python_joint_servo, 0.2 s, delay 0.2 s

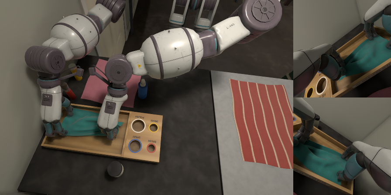R joints 44 27 -2 74 31 -65 -10, 816 -451 29, 0 0 -100, 100 6 0, 57, tips 22 29 153, 30 107 155, 6 106 154. L joints 79 -6 -86 56 28 -68 74, 797 -263 33, 0 1 -100, -100 -1 0, 3, tips 23 -50 149, 30 -71 151, 6 -76 152. Torso joints 524. Base. Camera 970 -109 625, -49 -7 -87, -21 98 4
right.servo_j([0.763, 0.465, -0.039, 1.292, 0.544, -1.141, -0.169])
right.gripper.move(0.057)
right.move_thumb(0.022, 0.029, 0.153)
right.move_index(0.030, 0.107, 0.155)
right.move_middle(0.006, 0.106, 0.154)
left.servo_j([1.381, -0.101, -1.496, 0.985, 0.481, -1.184, 1.292])
left.gripper.move(0.003)
left.move_thumb(0.023, -0.050, 0.149)
left.move_index(0.030, -0.071, 0.151)
left.move_middle(0.006, -0.076, 0.152)
torso.move(0.524)
base.move(0.000, 0.000, 0.000)

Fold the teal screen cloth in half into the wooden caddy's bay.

right.servo_j([0.765, 0.464, -0.040, 1.283, 0.544, -1.140, -0.170])
right.gripper.move(0.059)
right.move_thumb(0.022, 0.029, 0.154)
right.move_index(0.030, 0.106, 0.155)
right.move_middle(0.006, 0.107, 0.155)
left.servo_j([1.383, -0.117, -1.489, 0.940, 0.486, -1.162, 1.271])
left.gripper.move(0.000)
left.move_thumb(0.024, -0.062, 0.145)
left.move_index(0.029, -0.061, 0.149)
left.move_middle(0.006, -0.069, 0.151)
